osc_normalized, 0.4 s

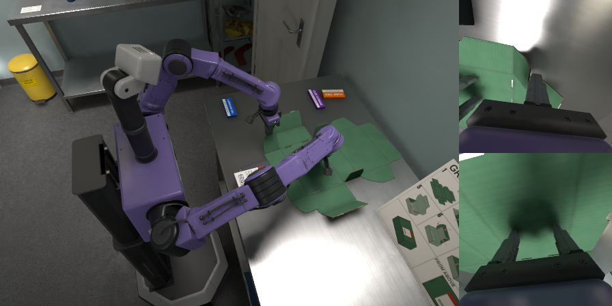R 626 -36 918, -1 26 -97, -100 -5 0, 69. L 517 128 966, 9 0 -100, -5 100 0, 0. Base. Camera 135 -602 1891, 17 58 -80, 95 -31 -2

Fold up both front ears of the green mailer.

[0.000, 0.000, 0.000, 0.000, 0.000, 0.000, -0.49, 0.017, -0.291, 0.048, -0.270, -0.014, -0.014, 1.00, 0.000, 0.000, 0.000]
